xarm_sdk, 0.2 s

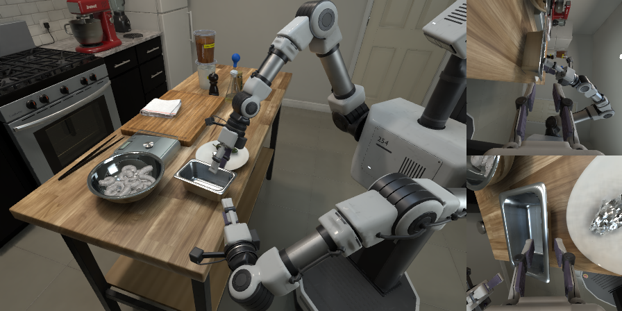R 600 -277 66, 49 9 -87, -72 -52 -46, 37. L 659 -82 88, -24 -96 -10, -2 -10 99, 32. Camera 860 332 596, -37 -72 -59, -89 45 2
right.set_servo_cartesian([600.5, -277.3, 65.9, -152.2, -10.8, -60.2])
right.set_gripper_position(329)
left.set_servo_cartesian([658.7, -81.7, 87.9, 95.9, 0.1, -14.1])
left.set_gripper_position(283)

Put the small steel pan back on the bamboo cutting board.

right.set_servo_cartesian([606.2, -277.4, 54.1, -152.0, -10.8, -59.8])
left.set_servo_cartesian([665.9, -49.7, 107.0, 96.0, 0.1, -14.3])
